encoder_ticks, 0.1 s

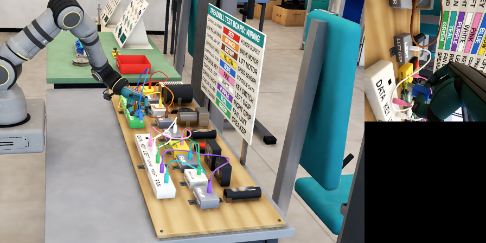R joints 7 40 38 117 72 -73 -96, 499 35 920, 9 -74 -66, 99 5 9, 3, tips 16 27 91, 15 47 92, 6 38 53. Torso joints 577. Base. Camera 220 -1470 1542, 25 89 -38, 97 -24 7
2131,2509,2477,3381,2872,1222,959,3,16,27,91,15,47,92,6,38,53,577,0,0,2048

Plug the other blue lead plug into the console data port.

2099,2605,2426,3281,2870,1180,951,0,18,48,78,20,28,77,5,38,53,577,0,0,2048
